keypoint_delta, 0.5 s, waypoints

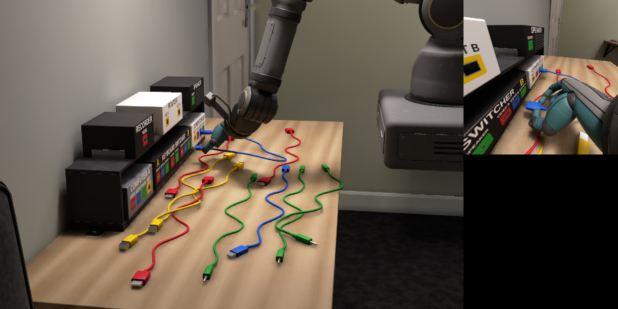R -63 375 1341, -67 72 15, 23 1 97, 5, tips 15 26 91, 16 50 92, 5 38 52. Base. Camera 1165, 0 28 96, 100 1 0

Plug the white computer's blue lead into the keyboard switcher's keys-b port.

R491502501503502508501501497t500505498i501495498m500499501 B500500500
